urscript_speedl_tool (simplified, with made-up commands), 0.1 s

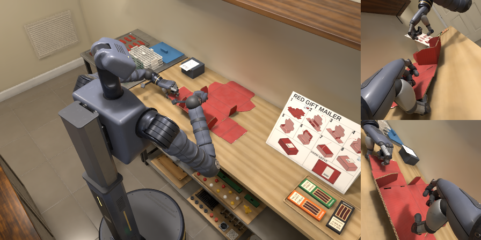R 52 1064 1199, 16 94 29, 17 -32 93, 29, tips 16 17 107, 16 77 108, 7 43 74, -10 40 66, -21 39 59. L -89 1151 1365, 47 83 -30, -70 56 44, 30, tips 16 -16 107, 16 -78 107, 6 -44 74, -9 -40 66, -21 -39 59. Base. Camera 1975, -3 70 71, 100 5 0

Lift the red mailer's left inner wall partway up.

right: speedl(in_tool([-0.026, 0.058, 0.023, 0.16, 0.18, -0.64]), a=5)
right: rq_move(179)
right: set_thumb([0.000, 0.000, 0.000])
right: set_index([0.000, 0.000, 0.000])
right: set_middle([0.000, 0.000, 0.000])
right: set_ring([0.000, 0.000, 0.000])
right: set_little([0.000, 0.000, 0.000])
left: speedl(in_tool([0.000, 0.000, 0.000, 0.00, 0.00, 0.00]), a=5)
left: rq_move(178)
left: set_thumb([0.000, 0.000, 0.000])
left: set_index([0.000, 0.000, 0.000])
left: set_middle([0.000, 0.000, 0.000])
left: set_ring([0.000, 0.000, 0.000])
left: set_little([0.000, 0.000, 0.000])
set_base([0.000, 0.000, 0.00])
